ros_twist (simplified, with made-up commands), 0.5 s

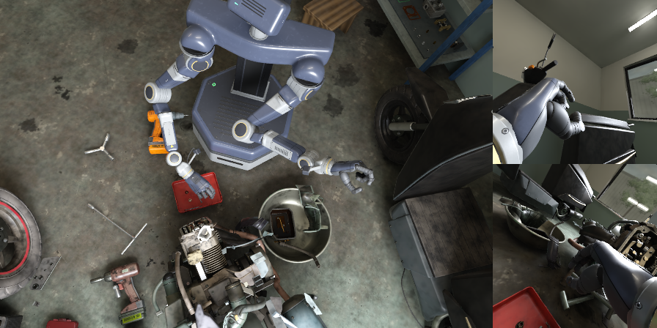R 469 -47 181, 22 46 -86, 41 76 51, 16, tips 15 31 124, 24 62 126, 6 62 125, -10 41 66, -21 39 59. L 453 483 677, 66 75 4, 41 -31 -86, 12, tips 18 -28 106, 17 -66 108, 6 -43 74, -10 -40 66, -22 -39 60. Base. Camera 881 62 1641, -38 1 -92, -24 97 11

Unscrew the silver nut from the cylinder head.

right_twist: {linear: {x: 0.098, y: -0.010, z: 0.190}, angular: {x: 0.48, y: -0.35, z: -0.33}}
right_gripper: {position: 0.016}
right_thumb: {thumb_x: 0.000, thumb_y: 0.000, thumb_z: 0.000}
right_index: {index_x: 0.000, index_y: 0.000, index_z: 0.000}
right_middle: {middle_x: 0.000, middle_y: 0.000, middle_z: 0.000}
right_ring: {ring_x: 0.000, ring_y: 0.000, ring_z: 0.000}
right_little: {little_x: 0.000, little_y: 0.000, little_z: 0.000}
left_twist: {linear: {x: 0.000, y: 0.000, z: 0.000}, angular: {x: 0.00, y: 0.00, z: 0.00}}
left_gripper: {position: 0.013}
left_thumb: {thumb_x: 0.000, thumb_y: 0.000, thumb_z: 0.000}
left_index: {index_x: 0.000, index_y: 0.000, index_z: 0.000}
left_middle: {middle_x: 0.000, middle_y: 0.000, middle_z: 0.000}
left_ring: {ring_x: 0.000, ring_y: 0.000, ring_z: 0.000}
left_little: {little_x: 0.000, little_y: 0.000, little_z: 0.000}
cmd_vel: {linear: {x: 0.000, y: 0.000}, angular: {z: 0.000}}
